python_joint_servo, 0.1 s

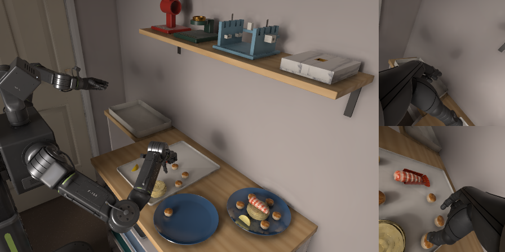R joints 38 52 -30 109 60 -69 -2, 546 -240 109, 13 -3 -99, 80 60 8, 33, tips 12 8 104, 13 71 106, 5 37 62, -8 34 55, -18 32 50. L joints 141 63 -109 143 -125 81 -11, 467 180 395, 76 -54 -36, -54 -84 11, 81, tips 13 10 103, 18 -89 104, 3 -89 105, -11 -90 102, -24 -88 86. Torso joints 667. Base. Camera -47 -1069 903, 57 66 -49, 76 -64 3
right.servo_j([0.659, 0.907, -0.526, 1.902, 1.055, -1.209, -0.043])
right.gripper.move(0.033)
right.move_thumb(0.012, 0.008, 0.104)
right.move_index(0.013, 0.071, 0.106)
right.move_middle(0.005, 0.037, 0.062)
right.move_ring(-0.008, 0.034, 0.055)
right.move_little(-0.018, 0.032, 0.050)
left.servo_j([2.453, 1.104, -1.900, 2.501, -2.176, 1.415, -0.185])
left.gripper.move(0.081)
left.move_thumb(0.013, 0.010, 0.103)
left.move_index(0.018, -0.089, 0.104)
left.move_middle(0.003, -0.089, 0.105)
left.move_ring(-0.011, -0.090, 0.102)
left.move_little(-0.024, -0.088, 0.086)
torso.move(0.667)
base.move(0.000, 0.000, 0.000)

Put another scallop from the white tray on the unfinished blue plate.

right.servo_j([0.783, 0.755, -0.662, 1.803, 0.961, -1.185, -0.221])
right.move_thumb(0.013, 0.008, 0.104)
right.move_ring(-0.008, 0.033, 0.055)
right.move_little(-0.018, 0.032, 0.049)
left.servo_j([2.453, 1.106, -1.900, 2.501, -2.176, 1.413, -0.186])
